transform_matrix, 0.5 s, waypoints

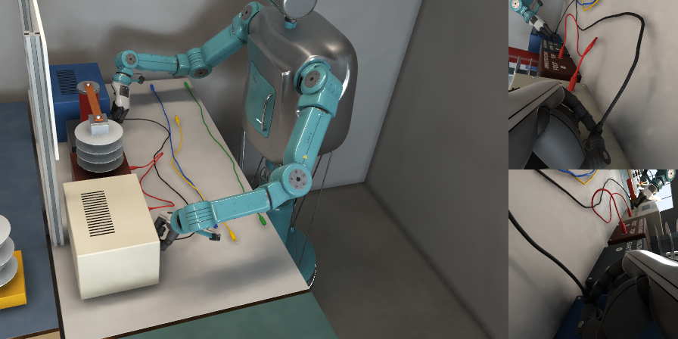R 574 -237 43, 45 0 -89, 1 100 0, 2, tips 19 34 106, 19 56 108, 7 45 63. L 581 380 44, 48 -1 -88, 1 100 0, 2, tips 18 -34 106, 19 -57 108, 7 -45 63. Base. Camera 874 1423 1158, -38 -70 -61, -92 38 13
right matrix: -0.893 0.008 0.450 0.574 0.009 1.000 -0.001 -0.237 -0.450 0.003 -0.893 0.043; gripper: 0.002; thumb: 0.019 0.034 0.106; index: 0.019 0.056 0.108; middle: 0.007 0.045 0.063
left matrix: -0.879 0.012 0.476 0.581 0.009 1.000 -0.008 0.380 -0.476 -0.002 -0.879 0.044; gripper: 0.002; thumb: 0.018 -0.034 0.106; index: 0.019 -0.057 0.108; middle: 0.007 -0.045 0.063
base: 0.000 0.000 0.000

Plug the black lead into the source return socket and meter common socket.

right matrix: -0.891 0.013 0.453 0.584 0.013 1.000 -0.003 -0.237 -0.453 0.003 -0.892 0.044; gripper: 0.000; thumb: 0.020 0.055 0.093; index: 0.023 0.036 0.093
left matrix: -0.878 0.007 0.479 0.592 0.006 1.000 -0.005 0.380 -0.479 -0.001 -0.878 0.044; gripper: 0.000; thumb: 0.020 -0.055 0.094; index: 0.023 -0.036 0.093
